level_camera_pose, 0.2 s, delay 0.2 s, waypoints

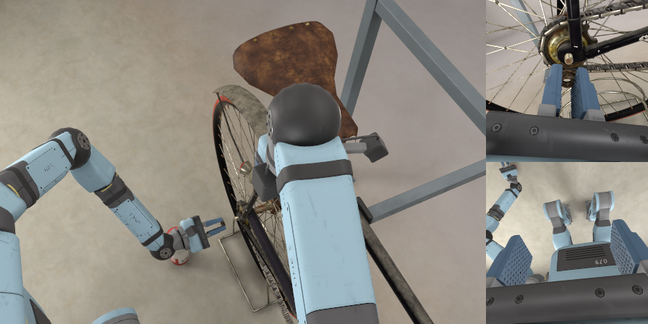R 74 604 347, 0 100 0, 42 0 -91, 94. L -33 1378 715, 91 0 41, 36 51 -79, 15. Camera 1751, 2 83 56, 100 -3 0
R518651337500600500542500409094 L492845429591500541536551421015

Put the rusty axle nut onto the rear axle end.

L495845430591501541540524412000
